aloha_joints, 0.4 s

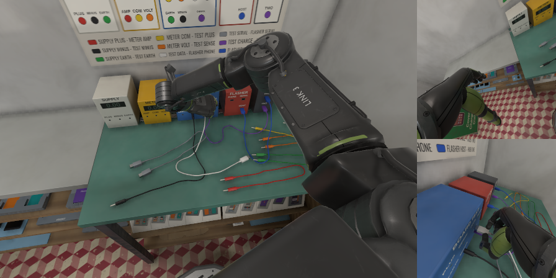R joints 95 22 -126 72 -111 93 -9, 592 -300 78, 38 -22 -90, -32 -94 9, 4, tips 19 34 107, 18 60 108, 7 45 63, -11 43 55, -22 42 51. L joints 110 96 -86 142 82 -81 46, 332 327 258, 0 0 -100, -100 0 0, 96, tips 15 12 123, 21 -106 124, 4 -106 125, -13 -107 122, -28 -104 102. Torso joints 459. Base. Head -29 49. Camera 90 -36 575, 57 -32 -76, -49 -87 0
[1.925, 1.679, -1.493, 2.473, 1.426, -1.414, 0.807, 1.00, 0.015, 0.012, 0.123, 0.021, -0.106, 0.124, 0.004, -0.106, 0.125, -0.013, -0.107, 0.122, -0.028, -0.104, 0.102, 1.654, 0.378, -2.193, 1.257, -1.938, 1.616, -0.165, 0.04, 0.019, 0.034, 0.107, 0.018, 0.060, 0.108, 0.007, 0.045, 0.063, -0.011, 0.043, 0.055, -0.022, 0.042, 0.051, 0.459, 0.000, 0.000, 0.000, -0.510, 0.864]

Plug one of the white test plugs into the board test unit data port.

[1.925, 1.679, -1.493, 2.472, 1.425, -1.414, 0.807, 1.00, 0.015, 0.012, 0.123, 0.021, -0.106, 0.124, 0.004, -0.106, 0.125, -0.013, -0.107, 0.122, -0.028, -0.104, 0.102, 1.648, 0.368, -2.197, 1.225, -1.942, 1.608, -0.194, 0.00, 0.019, 0.043, 0.102, 0.020, 0.051, 0.103, 0.007, 0.045, 0.063, -0.011, 0.043, 0.055, -0.022, 0.042, 0.051, 0.459, 0.000, 0.000, 0.000, -0.510, 0.864]
